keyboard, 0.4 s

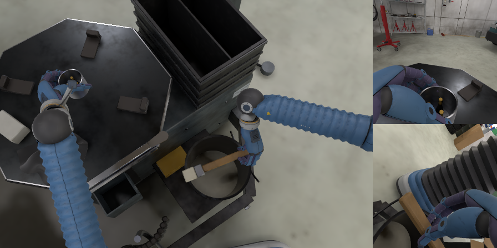R 218 1058 281, -22 97 -10, 43 0 -90, 23, tips 14 26 145, 22 64 142, 5 63 143, -11 60 138. L -322 791 422, 31 68 66, 90 0 -43, 70, tips 15 0 146, 23 -84 143, 6 -86 143, -11 -84 137. Camera 1405, 1 94 34, 100 -1 0

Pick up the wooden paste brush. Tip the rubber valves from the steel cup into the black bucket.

R> d7 r7 w1 k1 e3 l3 x15 L> d23 s9 e3 j2 x15
